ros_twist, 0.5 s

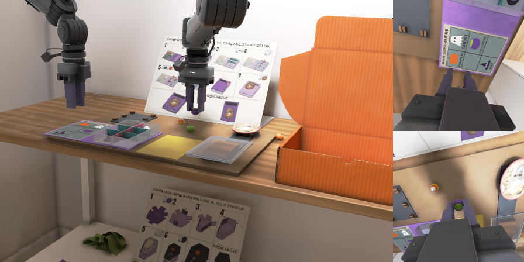R 360 -31 81, 1 0 -100, 0 -100 0, 25. L 210 293 82, 0 0 -100, -100 -1 0, 29. Base. Camera -810 -559 376, 88 39 -28, 42 -91 3

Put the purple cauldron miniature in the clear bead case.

right_twist: {linear: {x: -0.216, y: 0.116, z: 0.001}, angular: {x: 0.00, y: 0.00, z: 0.00}}
right_gripper: {position: 0.021}
left_twist: {linear: {x: 0.000, y: 0.000, z: 0.000}, angular: {x: 0.00, y: 0.00, z: 0.00}}
left_gripper: {position: 0.029}
cmd_vel: {linear: {x: 0.000, y: 0.000}, angular: {z: 0.000}}
